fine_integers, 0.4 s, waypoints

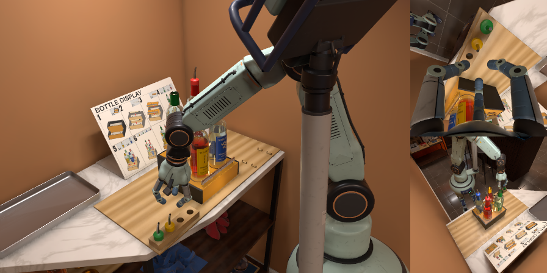R 334 298 136, 16 5 -99, 97 20 16, 38, tips 0 -27 146, 24 13 147, -23 14 147. Base. Camera -332 705 806, 67 -54 -51, -63 -78 -1
33419,29784,13569,19224,23595,2074,3842,0,-2696,14618,2372,1346,14689,-2344,1420,14685,0,0,0

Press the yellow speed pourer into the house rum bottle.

32059,31917,8369,19624,24069,999,3831,0,-2716,14625,2367,1337,14693,-2331,1421,14690,-15,-20,1
